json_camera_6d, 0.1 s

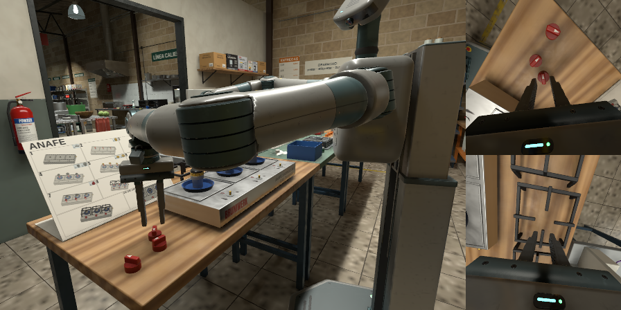R -123 -34 1318, 2 97 23, -84 -11 53, 31. L -215 175 679, 3 97 23, -97 8 -22, 35. Base. Camera 375, -3 -97 -23
{"right": {"position": [-0.123, -0.034, 1.318], "rotation": [-0.535, 0.209, -0.818, -0.844, -0.105, 0.525], "gripper": 0.031}, "left": {"position": [-0.215, 0.175, 0.679], "rotation": [0.234, 0.219, -0.947, -0.972, 0.078, -0.222], "gripper": 0.035}, "base": [0.000, 0.000, 0.000]}

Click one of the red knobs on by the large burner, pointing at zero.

{"right": {"position": [-0.122, -0.034, 1.318], "rotation": [-0.535, 0.208, -0.819, -0.844, -0.105, 0.525], "gripper": 0.031}, "left": {"position": [-0.215, 0.179, 0.680], "rotation": [0.234, 0.219, -0.947, -0.972, 0.078, -0.222], "gripper": 0.035}, "base": [0.000, 0.000, 0.000]}
